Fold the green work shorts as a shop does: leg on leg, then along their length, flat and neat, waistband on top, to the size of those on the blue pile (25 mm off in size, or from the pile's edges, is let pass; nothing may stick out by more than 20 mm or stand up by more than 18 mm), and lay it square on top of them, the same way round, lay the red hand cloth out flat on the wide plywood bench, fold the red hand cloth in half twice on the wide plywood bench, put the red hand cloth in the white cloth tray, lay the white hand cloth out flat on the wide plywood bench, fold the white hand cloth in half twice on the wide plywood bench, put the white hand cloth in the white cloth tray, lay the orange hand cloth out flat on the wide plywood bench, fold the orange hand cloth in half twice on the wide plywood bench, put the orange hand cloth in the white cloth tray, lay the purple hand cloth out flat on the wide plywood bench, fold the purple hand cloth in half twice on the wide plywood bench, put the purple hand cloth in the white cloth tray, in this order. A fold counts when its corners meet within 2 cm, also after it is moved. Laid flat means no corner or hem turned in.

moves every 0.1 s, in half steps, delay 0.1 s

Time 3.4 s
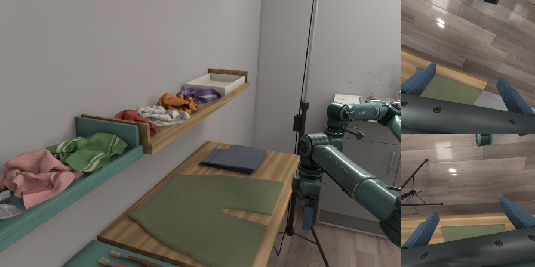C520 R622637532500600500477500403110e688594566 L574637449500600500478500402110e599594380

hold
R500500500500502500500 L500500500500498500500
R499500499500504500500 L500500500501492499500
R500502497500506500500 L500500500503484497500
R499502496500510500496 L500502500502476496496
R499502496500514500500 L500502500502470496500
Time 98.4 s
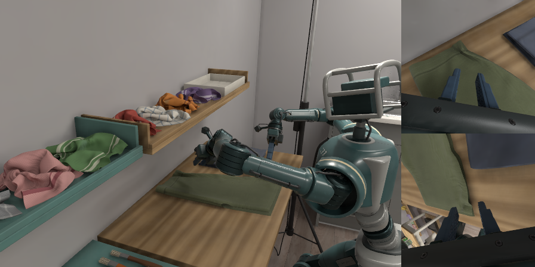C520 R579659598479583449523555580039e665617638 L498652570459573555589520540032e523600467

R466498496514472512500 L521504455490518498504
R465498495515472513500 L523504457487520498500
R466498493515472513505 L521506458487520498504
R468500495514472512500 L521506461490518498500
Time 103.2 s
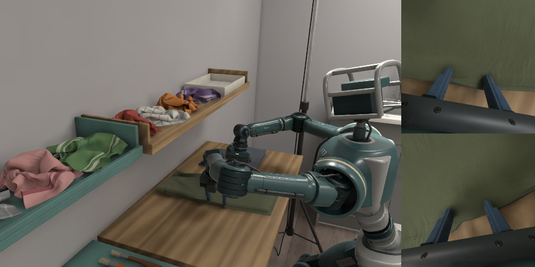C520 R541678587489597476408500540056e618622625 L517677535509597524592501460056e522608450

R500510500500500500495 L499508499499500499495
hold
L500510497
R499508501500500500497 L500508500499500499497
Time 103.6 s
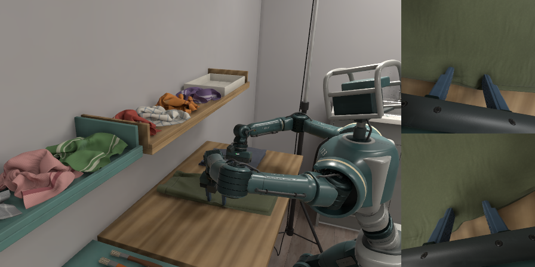C520 R541678587490597476408500540051e618622625 L517677535509597524592501460051e522608450

L499508499
L499508499
R499508501500500500496 L499508499499500499497
hold
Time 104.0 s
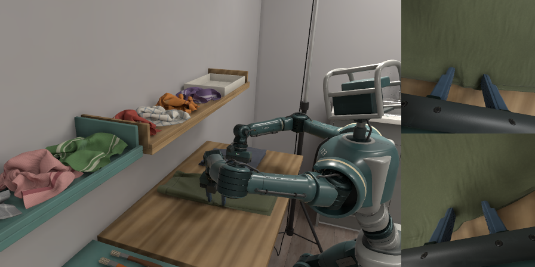C520 R541678587490597476408500540049e618622625 L517678535509597524592501460048e522609450

L500510500500500500497
hold
R500510500501500501494 L501508499499500499496
hold
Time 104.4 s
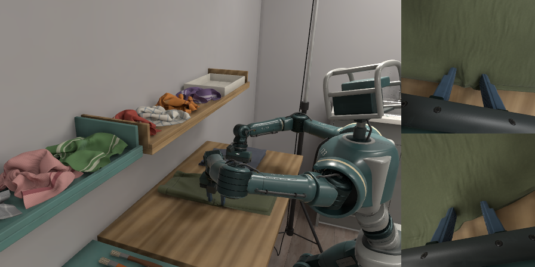C520 R541678587490596476408500539045e617622625 L516678535509597524592501460043e522609450

R499508501
L500510500
R499510501500500500494 L500510500499500499494
hold
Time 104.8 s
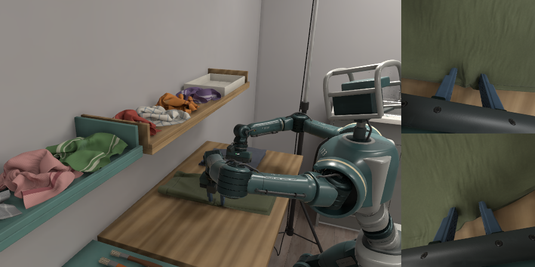C520 R541678587489597476408500539036e618622625 L516678535509597524592501460036e522609450

R499508501
hold
R499508501501502499494 L501508499499500499494
hold
R499510501 L501510499
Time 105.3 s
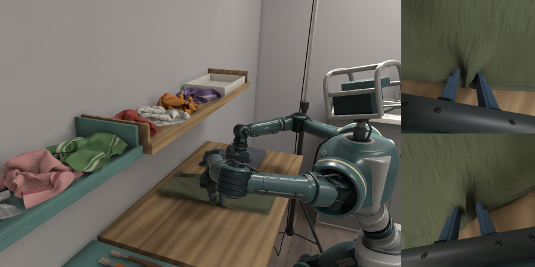C520 R541678587490597476408500540029e617622625 L516678535509597524592501460029e522609450

hold
R499508501500500500494 L501510499499500499493
hold
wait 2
R499510501501500501493 L499508499499500499494
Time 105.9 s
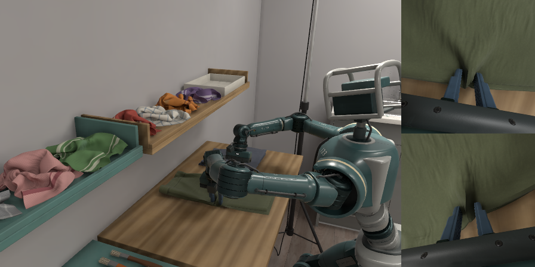C520 R541678587490597476408500540024e617622625 L517678535509597524592501460023e522609450

hold
L501510499
L501510499499500499497
R501508501
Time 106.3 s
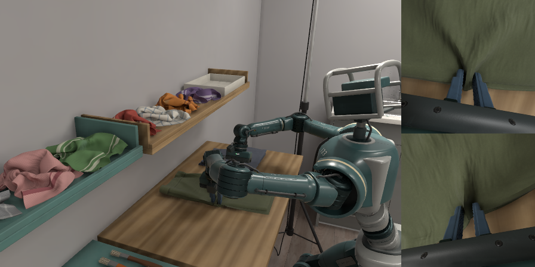C520 R541678587489597476408499540018e618622625 L516678535509597524592501460018e522609450

R499502501 L499502501500500500500
hold
hold
hold
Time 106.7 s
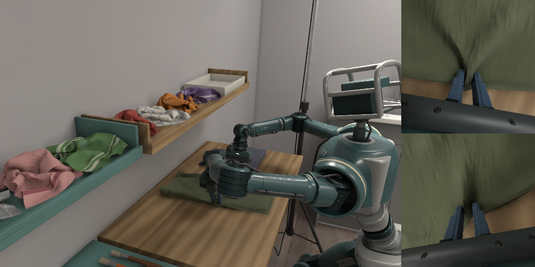C520 R541678587489597477408500540017e618622625 L516678535509597524592501460015e522609450

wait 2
R500504500500500500491 L500502500500500500493
L500504500
R500506500 L500506500
L500508500
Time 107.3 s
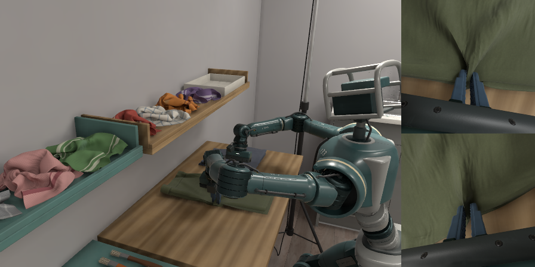C520 R541678587489597477408499540011e618622625 L516678535509597524592501460009e522609450

R500508500
hold
R500508500500500500495 L500508500499500499495
L500508500499500499495
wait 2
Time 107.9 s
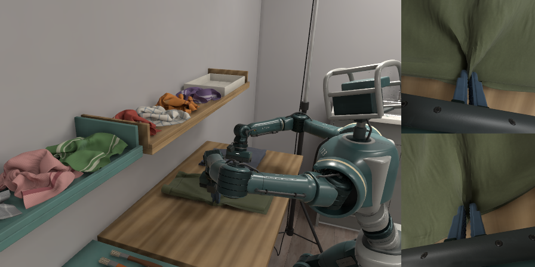C520 R541678587488597477408499540009e618622625 L516678535509597524592501460005e522609450

hold
hold
hold
L501508499
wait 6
R500498500501500501500 L500498497500500503500
R500486500504500507500 L500486497504500507500
R500466500507500516500 L500468497507502516500
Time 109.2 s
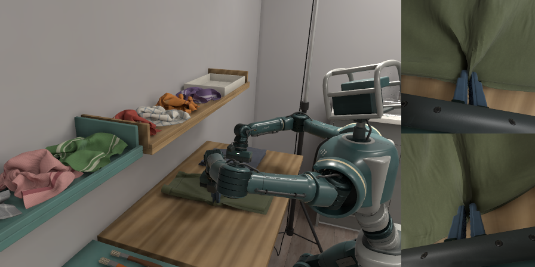C520 R541677587487597477408497540008e618622625 L516677535507597524592503461004e522608450

R501446501511500523500 L500448497511502523500
R500438503512500527500 L500440497510500526500
R500438503512500527500 L500438497512500527500
R497440503512500527500 L497440500513500529500
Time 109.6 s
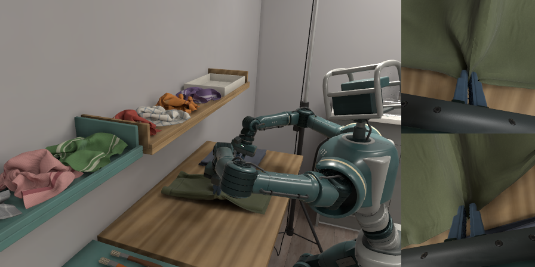C520 R541665588470594485410478539008e624617628 L516666535491594532589522461004e525604444

R494442503513500529500 L494442503513500529500
R493444504513500529500 L493444504513500529500e515478481
R493446504512500530500 L494446503512500530500
R494446503513500532500 L493446501513500532500
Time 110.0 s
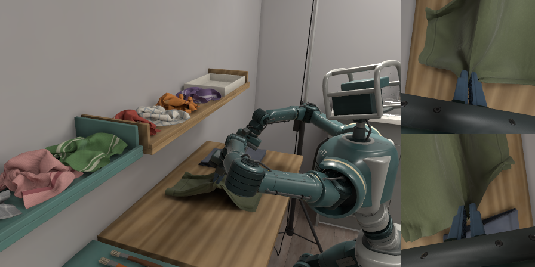C520 R540653588450587493418455535008e630612631 L515653535471586541582545464004e528600438

R494446503513500532500 L493446501515500530500
R493444504515500530500e525482506 L494444503513500529500
R493442507513502529500e523478504 L493440504512500530500
R491436508512500530500e520486503 L490436507513500532500
